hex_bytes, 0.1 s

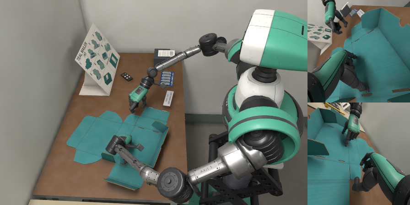R -103 968 908, -9 99 -12, -69 -15 -71, 26, tips 16 18 107, 17 76 107, 6 44 74, -10 40 66, -22 39 60. L -146 1015 682, 0 100 0, -14 0 -99, 72, tips 15 12 123, 15 -105 124, 6 -44 75, -10 -40 66, -21 -39 60. Base. Camera 1028, -1 71 71, 100 2 0

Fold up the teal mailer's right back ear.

79C80D8A681B7E482DBB080080080080080080080080080080080080080080080080080080080080080067B800800800800800800800800800800800800800800800800800800
